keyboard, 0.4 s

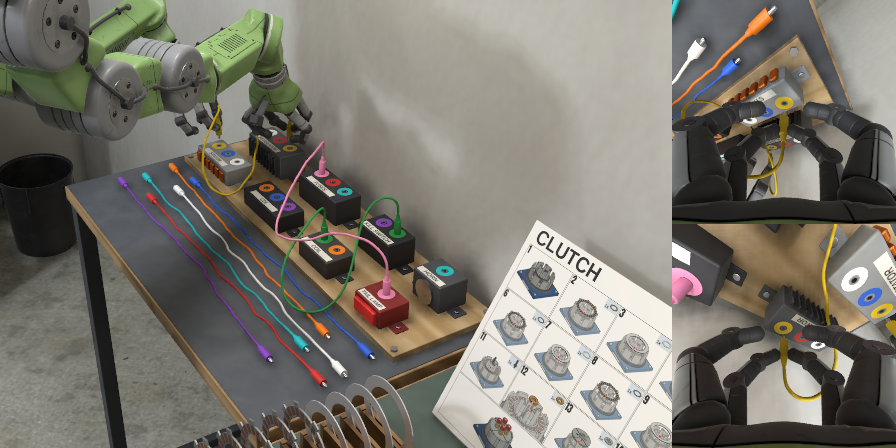R -92 801 1643, 13 91 38, -93 -1 36, 36, tips 18 -26 131, 18 26 130, -18 11 144, -18 -12 143. L -246 816 1704, 41 91 -4, 9 0 100, 36, tips 18 26 131, 18 -26 130, -18 -11 145, -18 11 145. Base. Camera 904, 0 52 85, 100 -1 0

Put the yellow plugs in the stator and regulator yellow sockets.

R> f5 i1 l1 L> f6
